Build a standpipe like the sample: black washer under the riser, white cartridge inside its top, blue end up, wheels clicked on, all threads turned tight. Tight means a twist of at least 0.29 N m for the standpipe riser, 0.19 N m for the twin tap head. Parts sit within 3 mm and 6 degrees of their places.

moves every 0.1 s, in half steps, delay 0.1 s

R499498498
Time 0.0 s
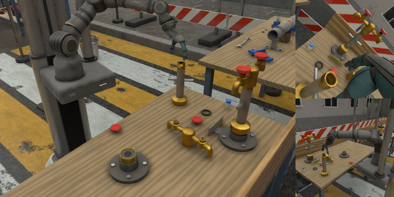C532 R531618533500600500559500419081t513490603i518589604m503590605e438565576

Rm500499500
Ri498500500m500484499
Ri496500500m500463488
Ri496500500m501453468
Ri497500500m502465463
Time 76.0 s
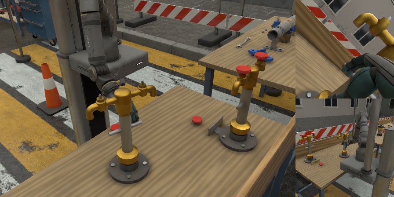C532 R480639438526590466555457428056t513503605i517573606m503570605e445538504

R511504489i501505500m501510501
Ri501507499m501513501
Ri501508499m501514501
R507504495i500509499m501516501
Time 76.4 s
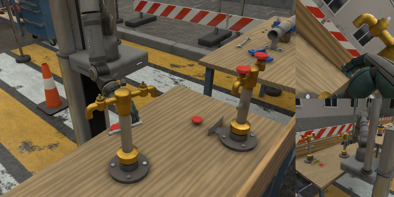C532 R481638437526590465554457428054t513503605i518571606m503568604e445538504

R493504509i500510499m501517501
R476504526m501518501
R460502541i500507499m501517500
R449496551503498503500i500499500
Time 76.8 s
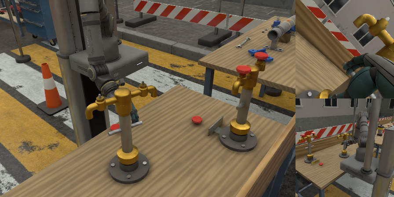C532 R478639439526590466555457428065t513503605i518580605m504581606e444537504

R455474557509486507500i500496501m500496500
R466458564516470513500i500495501m499490500
R469478578524452523500m499490500
R467516589530438534500
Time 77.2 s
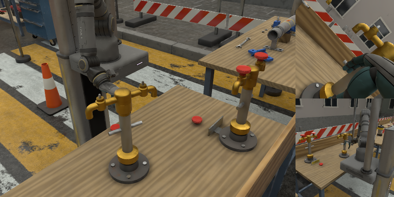C532 R471635450525593474565464433063t513503605i518576605m504580605e441532511

R463556589528432541500
R463580582524434542500m500499500
R464598574520446535500
R468606563514462525500
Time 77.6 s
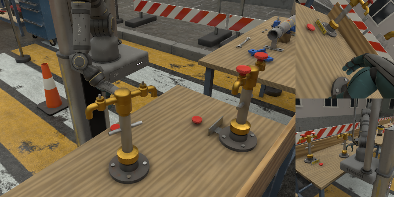C532 R464644466508600495591491460061t513503605i518576605m503576605e440531513

R476602550
R483590534502492506500e473554444
R490560519
hold
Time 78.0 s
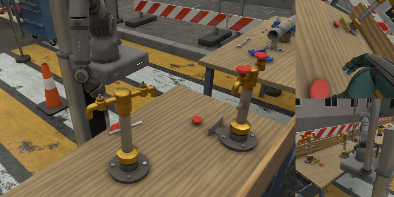C532 R460662474501600500596499471060t513503605i518576605m503576605e438539503

hold
hold
hold
R500526504
R499550509
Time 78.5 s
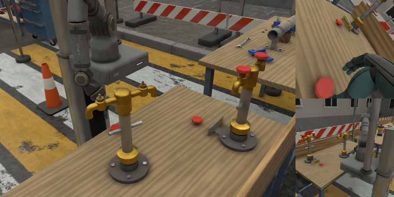C532 R459664475500600500596500471060t513503605i518576605m503576605e436542501

R498568507
R500564504
R501544502
R500522500
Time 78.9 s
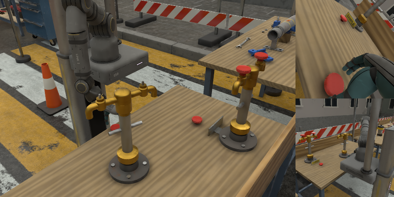C532 R459674476500600500596500471060t513503605i518576605m503576605e434550495

hold
hold
hold
Rt500502500i500498500m500497500
Rt500504500i500496500m500495500
